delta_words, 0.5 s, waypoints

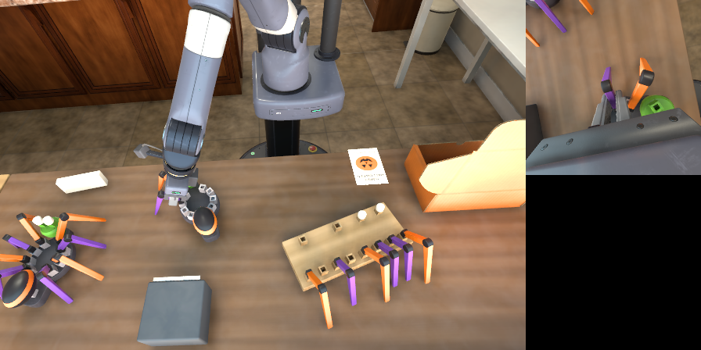R -270 624 399, -38 92 -5, -11 1 99, 12. Base. Camera 687, -6 80 59, 100 7 0

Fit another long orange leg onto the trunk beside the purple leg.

R down 2 tipaway 0 open 15
